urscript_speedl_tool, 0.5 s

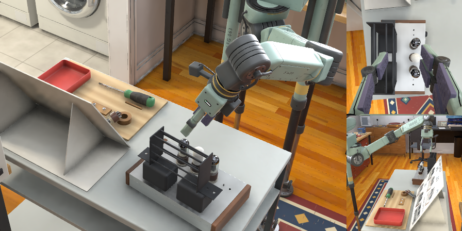R 87 800 912, -34 91 25, 60 1 80, 53. Base. Camera 1037, 3 65 76, 100 -4 0

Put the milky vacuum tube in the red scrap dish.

speedl(in_tool([-0.042, 0.053, 0.100, 0.00, 0.00, 0.00]), a=5)
rq_move(157)
set_base([0.000, 0.000, 0.000])
